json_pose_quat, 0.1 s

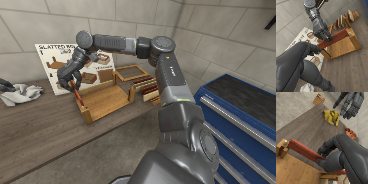R 542 -194 160, -1 4 -100, 24 97 3, 3, tips 14 37 124, 24 54 126, 5 55 125, -10 43 56, -22 42 51. L 578 21 213, 1 -35 -94, -2 94 -35, 96, tips 15 12 123, 21 -106 124, 4 -106 125, -13 -107 122, -28 -104 102. Base. Head -54 36. Camera 126 -72 475, 37 -66 -65, -80 -58 13
{"right": {"position": [0.542, -0.194, 0.160], "rotation": [0.008, -0.121, -0.992, -0.018], "gripper": 0.003, "thumb": [0.014, 0.037, 0.124], "index": [0.024, 0.054, 0.126], "middle": [0.005, 0.055, 0.125], "ring": [-0.010, 0.043, 0.056], "little": [-0.022, 0.042, 0.051]}, "left": {"position": [0.578, 0.021, 0.213], "rotation": [0.002, -0.011, 0.984, -0.179], "gripper": 0.096, "thumb": [0.015, 0.012, 0.123], "index": [0.021, -0.106, 0.124], "middle": [0.004, -0.106, 0.125], "ring": [-0.013, -0.107, 0.122], "little": [-0.028, -0.104, 0.102]}, "base": [0.000, 0.000, 0.000], "head": [-0.951, 0.620]}

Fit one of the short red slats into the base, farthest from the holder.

{"right": {"position": [0.541, -0.195, 0.156], "rotation": [0.007, -0.121, -0.992, -0.023], "gripper": 0.000, "thumb": [0.020, 0.072, 0.106], "index": [0.019, 0.034, 0.116], "middle": [0.005, 0.038, 0.116]}, "left": {"position": [0.578, 0.022, 0.213]}, "head": [-0.949, 0.620]}
